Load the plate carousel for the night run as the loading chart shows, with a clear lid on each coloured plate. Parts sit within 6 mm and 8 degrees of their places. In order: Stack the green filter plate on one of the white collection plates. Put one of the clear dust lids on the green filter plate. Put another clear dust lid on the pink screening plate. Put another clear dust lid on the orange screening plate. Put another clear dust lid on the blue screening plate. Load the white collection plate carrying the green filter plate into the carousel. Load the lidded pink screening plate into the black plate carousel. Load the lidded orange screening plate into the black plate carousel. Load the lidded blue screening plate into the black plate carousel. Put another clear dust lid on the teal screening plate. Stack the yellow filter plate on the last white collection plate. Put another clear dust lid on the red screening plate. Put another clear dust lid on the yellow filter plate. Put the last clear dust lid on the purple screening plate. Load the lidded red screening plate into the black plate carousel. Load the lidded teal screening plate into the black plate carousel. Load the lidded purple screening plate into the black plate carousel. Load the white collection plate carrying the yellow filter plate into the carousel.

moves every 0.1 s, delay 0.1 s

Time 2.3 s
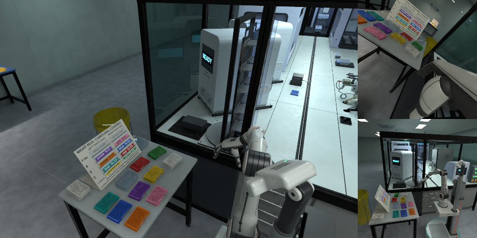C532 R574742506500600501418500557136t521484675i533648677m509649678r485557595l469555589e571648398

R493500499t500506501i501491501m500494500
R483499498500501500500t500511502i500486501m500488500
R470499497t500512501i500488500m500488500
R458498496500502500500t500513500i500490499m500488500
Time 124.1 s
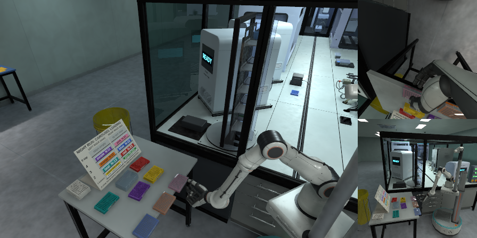C532 R510771479438500578500600500039t522537676i533597678m509597678r486557594l470556585e592646422

R486501509t500504499m499497499r500500499l501500499
R488499508t501511498i499494499m500495499r500501496l501501497
R491499506t500501500i501500500m500500501r500500501l500500501
R494499504t500504500i500498500m500498500r500500499l500500499
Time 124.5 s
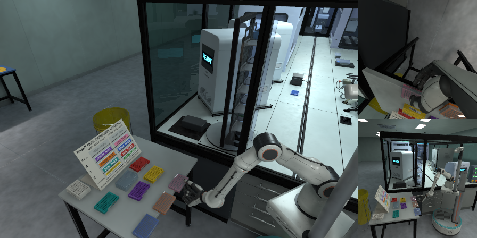C532 R504772482437500578500600500025t522546675i533592677m509592677r486558591l470556582e590648424

Rt499493502i501502501m500502501r500500503l500499502
R500498500r500500501
Rt499499501i500499501m500498501
Rt500505500i500495500m500495500
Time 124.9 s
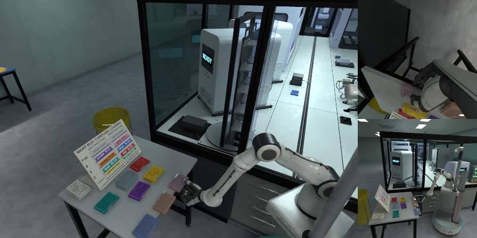C532 R503772483437500578500600500031t521540677i534593678m509593678r486557594l470555584e590649425

Ri500494500m500495500
Rt500505500i500493500m500495500
Rt500504500i500494500m500495500
Rt500504500i500493500m500495500
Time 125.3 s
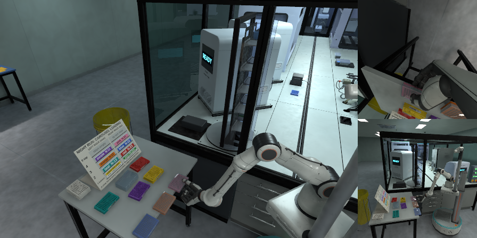C532 R503772483437500578500600500019t522547677i534586679m509587678r486557594l470555584e590649425

Rt500504500i500498500m500495500
Rt499500500m500495500
Rt500502499i499496499m500499499
Rt501509497i499492498m500497498r500500498l501500499
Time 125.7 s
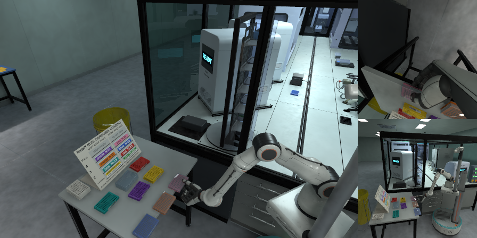C532 R503772483437500578500600500014t521547677i534583679m509583679r486557594l470555584e590649425

Rt502519494i498489497m500493496r500500496l501501496
Rt503527491i497486495m499488495r500500496
Rt503528490i497485494m499488494r500500496l501501496
Rr500500496l501501497
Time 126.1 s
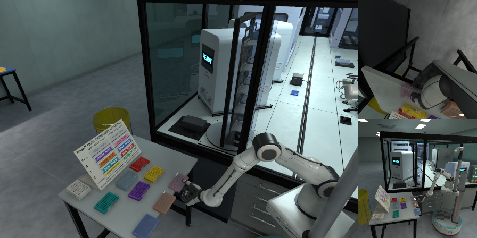C532 R503772483437500578500600500011t521550676i534581679m509582678r486557590l470556581e590649425

Rr500501496l501501497
Rr500501496l500501497
Rr500501496l500501497
R502498500
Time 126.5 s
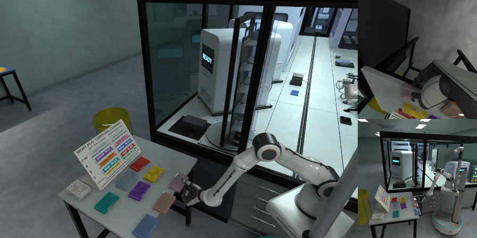C532 R503772483437500578500600500010t521550676i534581678m509582677r486558585l470558577e590649425

R504489499r499501496l500501497
R508477498500501500500
R522467497500505500500
R537462497500509500500r500502499l500501499
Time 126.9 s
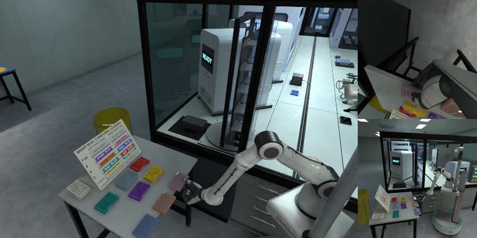C532 R505766482438501579501600500010t521550676i534581678m509582677r486558581l469559573e595641424

R549461498501513501500
R556464500501515501500
R561467500501517500500r499502499
R563469501501518500500
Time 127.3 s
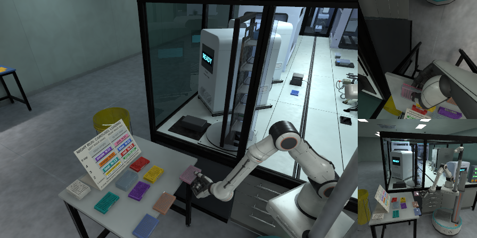C532 R528750482453501588500600499010t521550676i534581678m509582677r486560580l469560573e609626420

R563472500501519500500
R562473499501519500500
R563473498501519500500
R564473499502520500500
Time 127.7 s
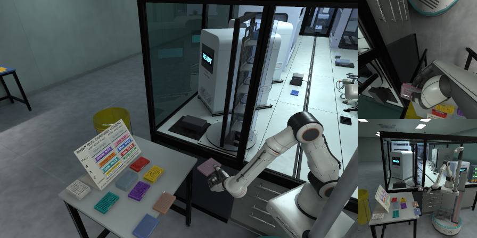C532 R557738483476502597501600498010t521550676i534581678m509582677r485561580l469560573e625616418

R564473500502520500500
R563473501501521501500
R562473503501522501500
R563473506502523500500
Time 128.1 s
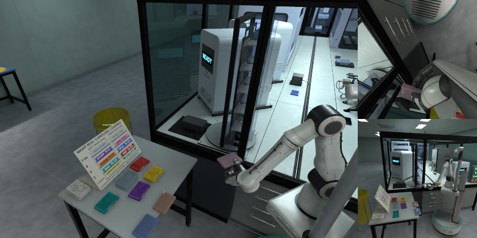C532 R585726483503502600500600498010t521550676i534581678m509582677r485561580l469560573e643609418

R562472510502525499500
R559471514502525499500
R557472521501524499500
R555474529501522499500
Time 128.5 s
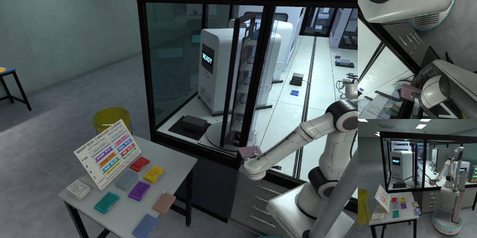C532 R613714489536501593500600499010t521550676i534581678m509582677r485561580l469560573e658606419

R550478540501516500500
R544482550501510500500
R538487556501502500500
R534492560501496500500
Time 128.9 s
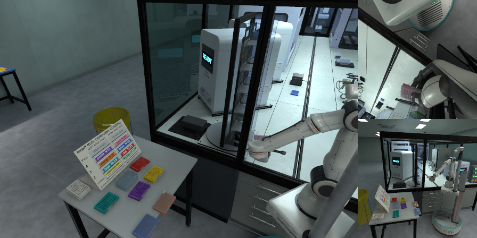C532 R637705511554501584500600499010t521550676i534581678m509582677r485561580l469560573e666606417

R531495561501491500500
R529495561501487500500
R527494557500483500500
R525494553500481500500t505527490m499488495
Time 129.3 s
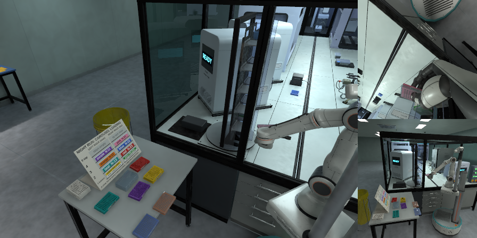C532 R648703536542500591500600500010t521550676i534581678m509582677r485561580l469560573e667606416

R523490549500479500500
R522484545501477500500
R521480540502477501500
R518480528501481501500
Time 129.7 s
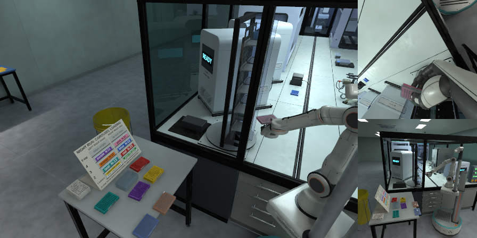C532 R656697558512498599500600502010t521550676i534581678m509582678r485561580l469560573e667606413

R513482516499486500500
R510481511500489499500
R510480511501490499500
R510481510500491500500
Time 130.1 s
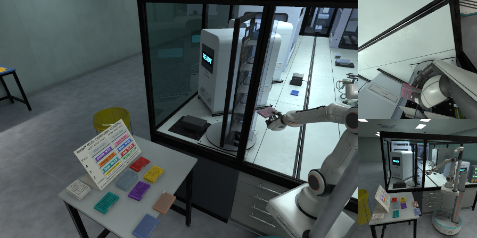C532 R660688566489497599500600503010t521550676i534581678m509582678r485561580l469560573e666606411

R510480510500491500500
R514468512500488499500
R520453514499485499500
R525442515498485499500
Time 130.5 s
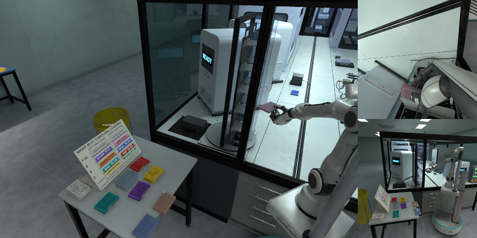C532 R665674571471499596500600502010t521550676i534581678m509582678r485561580l469560573e665606412

R525438516499486499500
R523432518500488500500
R520431520500490501500
R516432521501492501500
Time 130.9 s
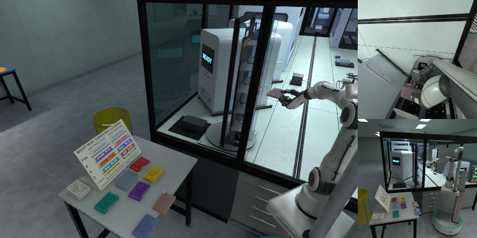C532 R674650577455502589501600498010t521550676i534581678m509582678r485561580l469560573e667606421

R512435521502493501500
R508438520502493501500
R504443519502494501500
R500448519502494501500
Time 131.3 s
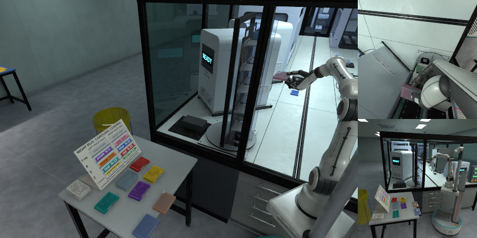C532 R678622585446502584501600498010t521550676i534581678m509582678r485561580l469560573e673608436

R492451521503494501500
R481457523503495501500
R472471523503497501500
R469487520
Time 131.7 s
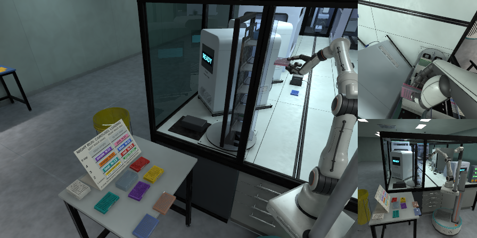C532 R673604593439502580501600498010t521550676i534581678m509582678r485561580l469560573e677614453

R473498515502499501500
R481500509
R490499504
hold
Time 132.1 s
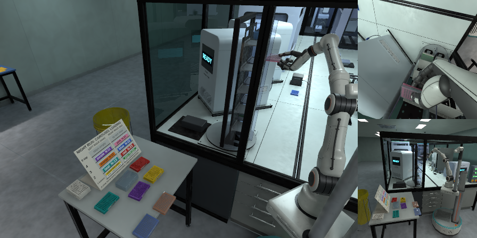C532 R663603599438501579501600499010t521550676i534581678m509582678r485561580l469560573e675616457

hold
hold
R499499499
hold
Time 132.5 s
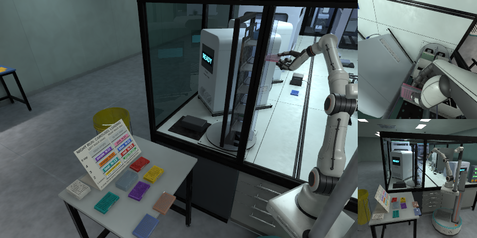C532 R663603600438501579501600500010t521550676i534581678m509582678r485561580l469560573e675615456

R498499498
hold
hold
hold
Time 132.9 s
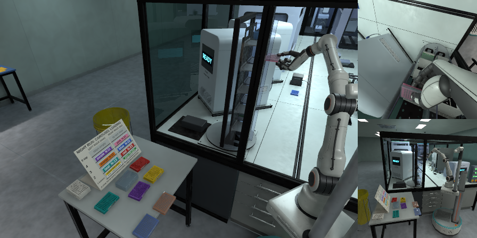C532 R663603599438501579501600500010t521550676i534581678m509582678r485561580l469560573e675615456

R500499498
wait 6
R500499498
hold
R500498498
hold
R500499498
R499500499t505527490i497484494
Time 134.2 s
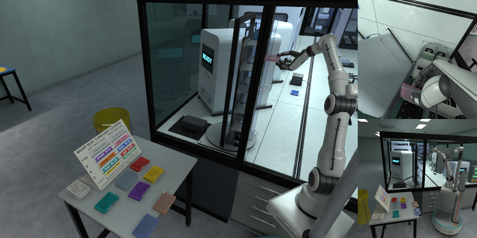C532 R663603599438501579501600500010t521550676i534581678m509582678r485561580l469560573e675615456

R492500502
R484502506499500499500
R475504510499500498500
R471505513499500498500
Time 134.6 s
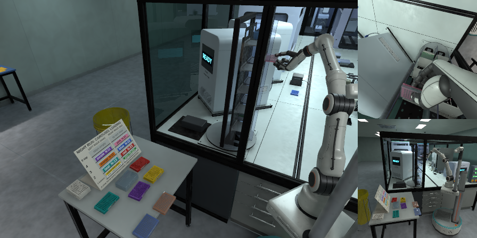C532 R656604602438502579502600499010t522550676i535581678m509582678r485561580l469560573e673616459

R475506510
R484507506500501499500
R493506501
R498505498500500500500
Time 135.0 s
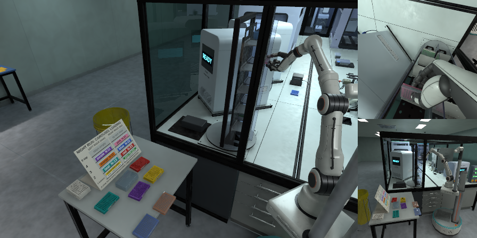C532 R648608606439504579504600498010t522550676i535581678m509582678r485561580l469560573e671617460

R501503498
R501502500
R501501501
R502500501
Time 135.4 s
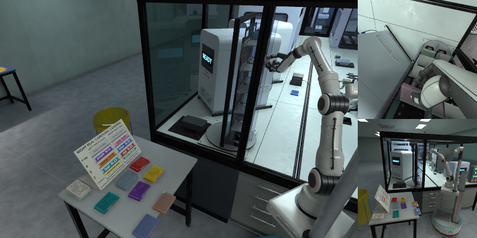C532 R648609606439504579503600498010t522550676i535581678m509582677r485561580l469560573e671617461

hold
R500499498t503521493i497488495m499492496
Rt501507498i499496499m500497499
Rt500499500i500501500m500501500
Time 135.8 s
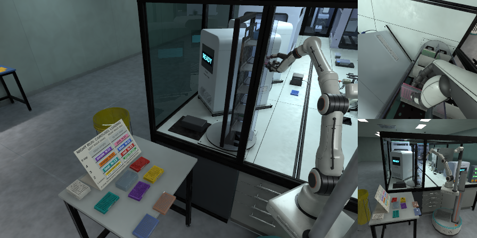C532 R649609607439504579504600498011t522549676i535581678m509582678r485561580l469560573e671617461

R500498498t500499500i500501500m500501500
Rt500499500i500502500m500502500
R500499498t500499500i500502500m500502500
Rt500495500i500507500m500506500r500499502l500499502
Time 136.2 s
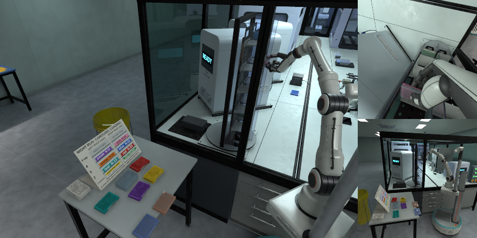C532 R649609607439504579504600498016t522547677i535584679m509584678r485561580l469560573e671617461

Rt500488500i499512500m500511500r500500505l500500504
Rt500490500r500499506l501498505
Rt499496500r501495506l502497508
Ri500501500r501496506l502496505
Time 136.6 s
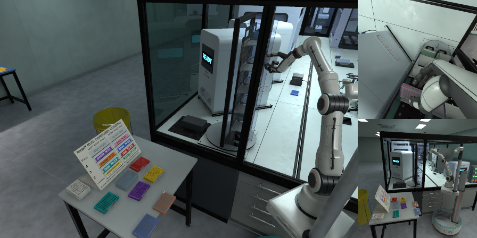C532 R649609606439504579504600498037t522536677i534595679m509595678r486559586l469557579e671617461

Rr500499506l501498504
Rr500501505l500500503
R500498498r500500503l500500502
Rr500500502l500500502
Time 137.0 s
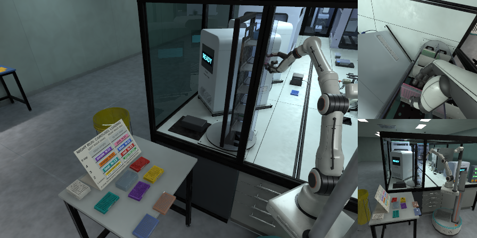C532 R649609606439504579504600498036t521538677i534595679m509595678r486557593l470556584e671617461

hold
R502498497
R509498493
R517496488
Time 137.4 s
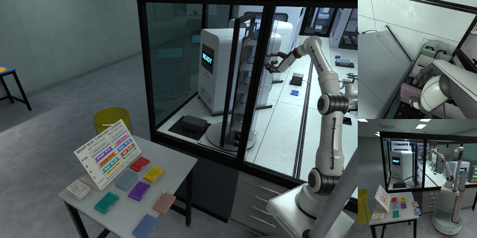C532 R650608606439504579504600498036t521538677i534595679m509595678r486557594l469555585e671617460

R519490488501498501500
R516485491501495502500
R507486497501495502500
R499488502501496502500
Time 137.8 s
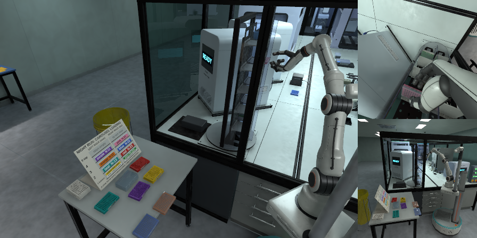C532 R657603602435502576501600499036t521538677i534595679m509595678r486557594l469555585e675618461

R492492504
R490497505501499501500
R491498504
R494498502
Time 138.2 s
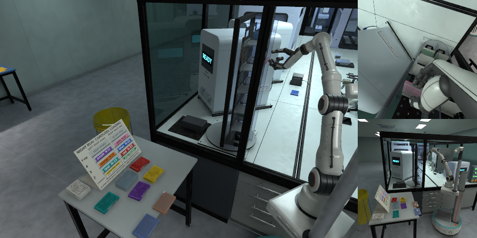C532 R653602604433500575500600500036t521538677i534595679m509595678r486557594l469555585e675621466

R497498500
hold
hold
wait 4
R502500498
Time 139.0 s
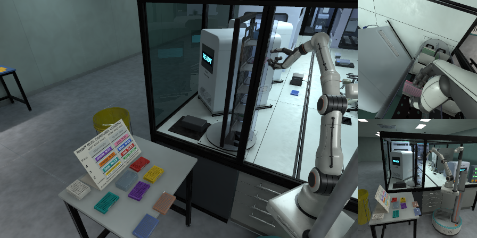C532 R652601605433500575500600500036t521538677i534595679m509595678r486557594l469555585e675621466

R504500499
R505499504
R506499507
R504500505
